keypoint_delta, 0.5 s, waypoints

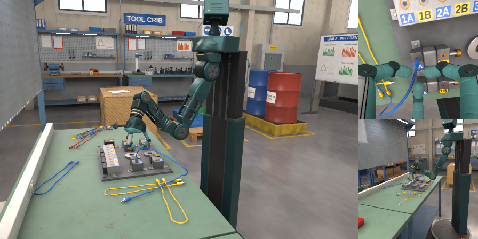R -193 450 1208, 1 100 0, 34 0 94, 24, tips 0 -21 136, 17 10 136, -17 10 137. Base. Camera 1414, 1 24 97, 100 -2 0

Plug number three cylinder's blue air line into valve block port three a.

R503469491495499495495499505t500499500i500500500m500500500 B500500500
